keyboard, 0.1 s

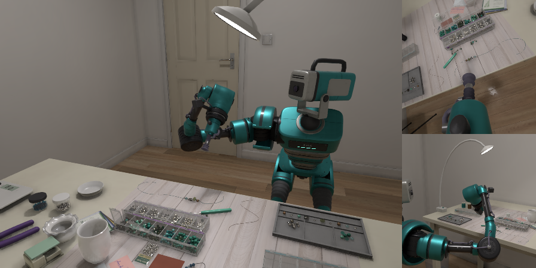R 4 301 719, -34 71 -61, -84 6 54, 40. Camera 428, -1 33 94, 100 2 0

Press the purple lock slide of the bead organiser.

> a2 f5 s12 i2 e8 l3
